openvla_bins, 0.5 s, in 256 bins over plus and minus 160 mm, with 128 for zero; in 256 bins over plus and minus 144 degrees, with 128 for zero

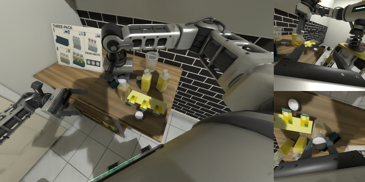R -71 -57 455, 0 46 89, -100 -1 0, 42. L -243 46 397, 100 2 -2, -3 79 -62, 95. Base. Head -24 52. Camera 499, 0 -62 -79

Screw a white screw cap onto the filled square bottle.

128 134 135 119 128 128 73 128 128 128 128 128 128 220 128 128 128 128 128
